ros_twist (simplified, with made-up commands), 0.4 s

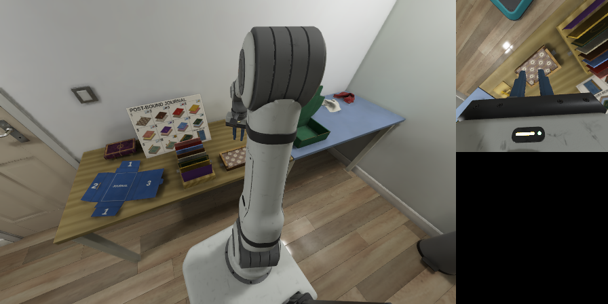R 464 -178 280, 0 0 -100, 66 75 -1, 23. Base. Camera -5 114 758, 61 -31 -72, -45 -89 0

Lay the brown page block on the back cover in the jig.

twist: {linear: {x: 0.154, y: 0.174, z: -0.077}, angular: {x: 0.02, y: 0.01, z: -0.67}}
gripper: {position: 0.023}
cmd_vel: {linear: {x: 0.000, y: 0.000}, angular: {z: 0.000}}
